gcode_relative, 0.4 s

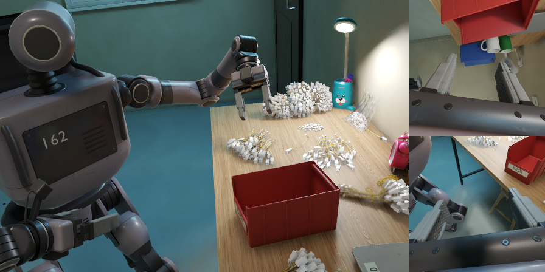R 374 -101 214, -26 88 -39, 93 33 13, 94. L 400 397 270, 55 -51 -66, 80 54 25, 62. Camera 1009 -353 685, -66 61 -44, 71 70 -10

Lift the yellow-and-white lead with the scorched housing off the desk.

T2 G91 G1 X9.3 Y8.2 Z-16.0 A12.3 B2.6 C-4.7 S62.2
